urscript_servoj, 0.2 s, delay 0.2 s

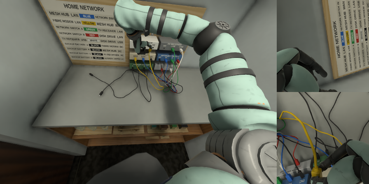R joints 109 56 -81 83 130 -143 11, 579 -302 264, 9 -94 -32, 16 33 -93, 2, tips 13 28 104, 14 48 106, 5 38 53. L joints 131 36 -52 56 95 -113 19, 622 85 553, 51 52 -68, -71 70 0, 16, tips 13 -19 104, 13 -59 105, 5 -36 62. Torso joints 185. Base. Head -25 40. Camera 174 -36 497, 55 -32 -78, -41 -91 8
servoj([1.9051, 0.9831, -1.4123, 1.4455, 2.2768, -2.4905, 0.1862]) # right
rq_move(248) # right
set_thumb([0.013, 0.028, 0.104]) # right
set_index([0.014, 0.048, 0.106]) # right
set_middle([0.005, 0.038, 0.053]) # right
servoj([2.2908, 0.6290, -0.9082, 0.9690, 1.6660, -1.9761, 0.3257]) # left
rq_move(204) # left
set_thumb([0.013, -0.019, 0.104]) # left
set_index([0.013, -0.059, 0.105]) # left
set_middle([0.005, -0.036, 0.062]) # left
set_torso([0.185])
set_base([0.000, 0.000, 0.0000])
set_head([-0.4287, 0.7067])

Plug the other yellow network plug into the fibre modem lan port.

servoj([1.9113, 0.8796, -1.5316, 1.4852, 2.0761, -2.4737, -0.0645]) # right
rq_move(255) # right
set_thumb([0.014, 0.036, 0.102]) # right
set_index([0.015, 0.039, 0.103]) # right
servoj([2.2879, 0.6295, -0.9086, 0.9721, 1.6656, -1.9749, 0.3270]) # left
set_thumb([0.012, -0.019, 0.104]) # left
set_index([0.012, -0.059, 0.105]) # left
set_base([0.000, 0.000, 0.0004])
set_head([-0.4269, 0.7067])
